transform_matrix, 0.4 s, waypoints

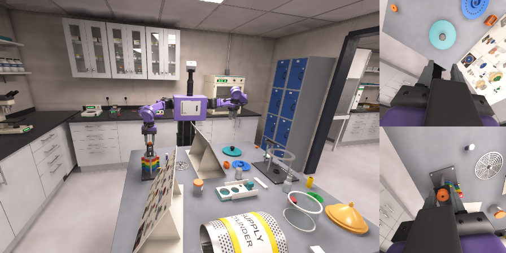R 626 -361 187, 0 0 -100, 1 100 0, 36. L 449 300 311, -1 0 -100, 50 -87 0, 44. Base. Camera 1646 -267 646, -93 16 -32, 16 99 4
right matrix: -1.000 0.011 -0.004 0.626 0.011 1.000 -0.004 -0.361 0.004 -0.004 -1.000 0.187; gripper: 0.036
left matrix: 0.866 0.499 -0.008 0.449 0.499 -0.866 0.000 0.300 -0.007 -0.004 -1.000 0.311; gripper: 0.044
base: 0.000 0.000 0.000

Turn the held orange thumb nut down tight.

right matrix: -0.980 0.200 -0.006 0.626 0.200 0.980 -0.004 -0.362 0.005 -0.005 -1.000 0.186; gripper: 0.023
left matrix: 0.865 0.502 -0.005 0.449 0.503 -0.865 0.006 0.300 -0.002 -0.008 -1.000 0.312
base: 0.000 0.000 0.001
